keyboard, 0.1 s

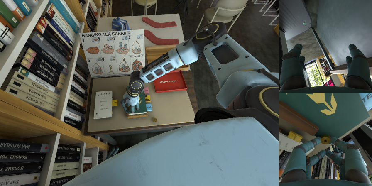R -63 650 267, -23 94 -23, 73 1 -69, 20, tips 18 -18 131, 19 18 131, -19 6 127, -19 -6 127. L -136 880 12, 52 66 54, -30 -46 84, 112, tips 19 66 131, 19 -66 131, -19 -66 131, -19 66 131. Base. Head -27 60. Camera 1529, 0 87 50, 100 0 0

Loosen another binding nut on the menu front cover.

R> d1 q3 x15
